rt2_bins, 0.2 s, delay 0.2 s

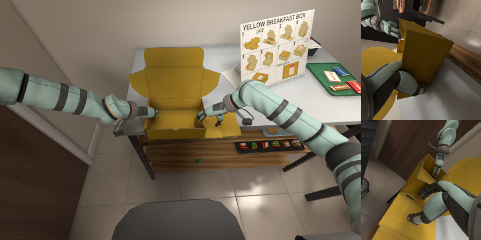R 449 -145 896, 1 4 -100, 20 98 4, 51, tips 13 8 104, 18 71 106, 3 71 105. L 517 95 880, 52 4 -85, -8 100 0, 5, tips 10 -33 104, 18 -50 104, 4 -51 106. Base. Camera 112 -6 1403, 58 -4 -81, -7 -100 0

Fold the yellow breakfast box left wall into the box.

0 123 115 131 131 120 128 96 128 128 128 128 128 128 128 128 128 128 128 128 128 128 128 255 128 128 128 128 128 128 128 128 128 128 128 128
